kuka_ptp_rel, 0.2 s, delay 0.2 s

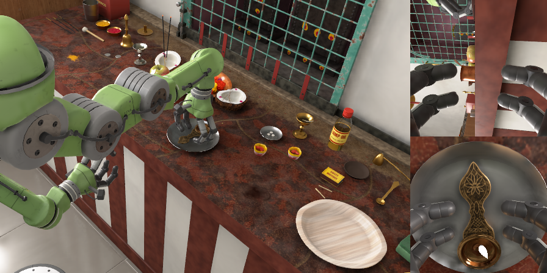R joints -14 55 17 14 146 111 71, 645 -44 10, -10 1 -99, 6 100 1, 46, tips 18 -31 131, 18 31 130, -18 36 136, -18 -37 136. L joints -64 -24 12 81 52 91 -93, 415 58 -14, 98 16 8, 8 1 -100, 45, tips 18 31 131, 18 -30 131, -18 -31 131, -18 30 131. Torso joints 590. Camera -97 -704 832, 60 49 -64, 69 -72 10

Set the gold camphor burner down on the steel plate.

R: PTP_REL {A1 -0.13, A2 -4.65, A3 4.93, A4 4.34, A5 -3.62, A6 6.51, A7 -3.12}
R: GRIP(46.6)
R: SET_middle({middle_x 0.0, middle_y 0.2, middle_z -1.2})
R: SET_ring({ring_x 0.0, ring_y 2.3, ring_z -1.5})
L: PTP_REL {A1 -0.28, A2 0.11, A3 -0.14, A4 -0.24, A5 -0.23, A6 0.45, A7 0.08}
SET_torso({t1 1.7})
